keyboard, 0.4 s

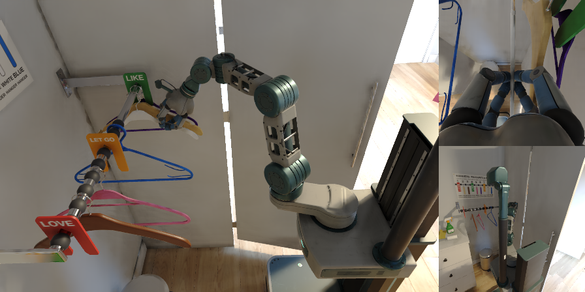R -249 612 889, -62 79 2, 57 44 69, 10, tips 0 -13 157, 16 0 157, 0 16 157, -14 0 156. Base. Camera 1767, -5 64 77, 100 8 0

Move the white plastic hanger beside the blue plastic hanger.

> d13 r25 s21 x10
